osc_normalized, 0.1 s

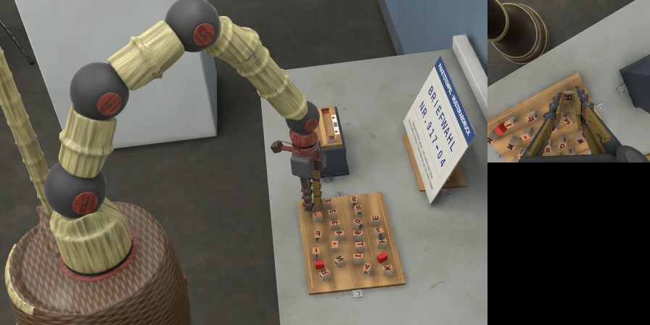R 590 52 37, 0 0 -100, 75 66 0, 21. Camera 6 -1232 1385, 24 73 -64, 90 -41 -13

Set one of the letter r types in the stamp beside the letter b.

[0.005, -0.001, 0.052, 0.000, 0.000, 0.000, 0.79]
